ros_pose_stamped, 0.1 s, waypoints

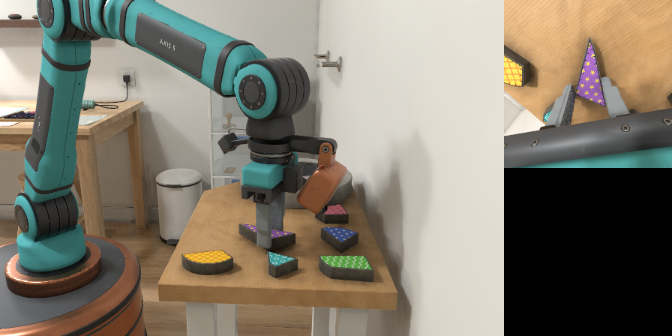R 652 -559 24, 0 0 -100, 45 89 0, 39. Camera 601 -1197 329, 3 95 -30, 100 -4 0
pose: {position: {x: 0.6516, y: -0.5593, z: 0.0240}, orientation: {x: -0.231, y: -0.973, z: -0.001, w: 0.002}}
gripper: {position: 0.0391}

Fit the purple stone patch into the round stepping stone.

pose: {position: {x: 0.6520, y: -0.5490, z: 0.0509}, orientation: {x: -0.146, y: -0.989, z: 0.000, w: -0.002}}
gripper: {position: 0.0352}
